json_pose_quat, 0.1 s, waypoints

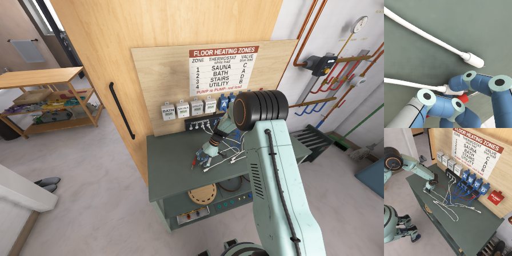R 458 -3 8, -14 42 -90, -26 86 44, 19, tips 0 28 100, 11 3 133, -13 4 134. Base. Camera 53 186 685, 72 -21 -66, -28 -96 0
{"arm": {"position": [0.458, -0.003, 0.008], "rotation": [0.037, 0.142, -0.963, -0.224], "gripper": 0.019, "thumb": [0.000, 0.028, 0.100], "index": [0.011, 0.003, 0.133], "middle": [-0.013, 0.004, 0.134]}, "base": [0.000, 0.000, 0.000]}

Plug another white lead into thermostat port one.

{"arm": {"position": [0.458, -0.003, 0.029], "gripper": 0.005, "index": [0.002, 0.001, 0.127], "middle": [-0.003, 0.003, 0.129]}}
